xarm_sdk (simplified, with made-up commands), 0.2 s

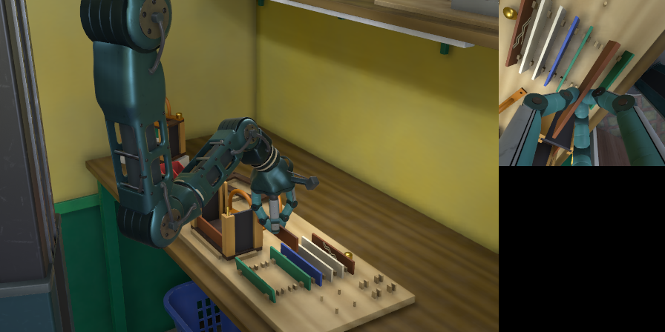R 357 220 146, 7 3 -100, -94 -34 -7, 1, tips 0 -12 153, 6 4 150, -6 4 152. Base. Camera 69 -985 813, 18 90 -39, 98 -19 -1
arm.set_servo_cartesian([357.1, 220.0, 145.9, -175.9, 0.2, -70.3])
arm.set_gripper_position(7)
arm.move_thumb(0.0, -12.1, 152.9)
arm.move_index(6.4, 3.7, 150.4)
arm.move_middle(-6.2, 3.6, 151.7)
base.move(0.0, 0.0, 0.0)

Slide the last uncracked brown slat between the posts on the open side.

arm.set_servo_cartesian([349.8, 249.4, 186.5, -176.2, 0.1, -70.3])
arm.set_gripper_position(193)
arm.move_thumb(0.0, 18.6, 132.1)
arm.move_index(-23.0, -13.2, 123.0)
arm.move_middle(25.4, -14.9, 121.3)
